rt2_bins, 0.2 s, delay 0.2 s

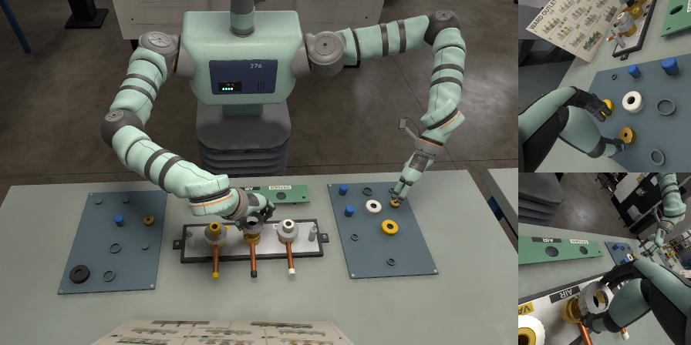R 544 1 94, 0 0 -100, -46 89 0, 46, tips 13 10 104, 20 69 105, 5 69 105. L 457 385 66, 0 -1 -100, -82 57 0, 38, tips 13 -14 105, 20 -65 106, 6 -64 105. Base. Camera 988 -31 771, -65 7 -75, 7 100 2

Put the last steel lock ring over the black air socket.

0 128 128 118 128 128 128 156 128 128 128 128 128 128 128 128 128 128 128 128 128 128 128 136 128 128 128 128 128 128 128 128 128 128 128 128
